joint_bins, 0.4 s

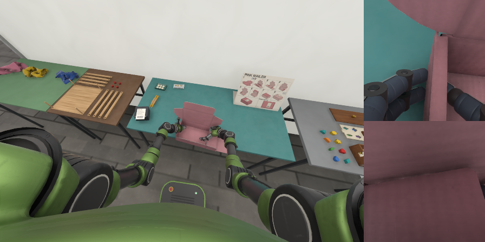R joints 7 13 51 74 -39 151, 581 -107 822, 9 79 -60, -99 14 4, 108, tips 0 -63 146, 12 62 146, -12 62 147. L joints -6 8 65 57 -50 43, 623 97 829, 66 -7 -75, -12 -99 -2, 6, tips 0 19 144, 12 -3 146, -12 -4 145. Torso joints 757. Base. Camera 98 10 1748, 53 7 -85, 14 -99 0

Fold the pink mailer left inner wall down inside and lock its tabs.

128 127 133 123 127 134 213 128 128 128 128 128 128 128 128 128 128 128 129 128 128 128 15 128 133 129 128 123 131 128 125 129 128 128 128 128
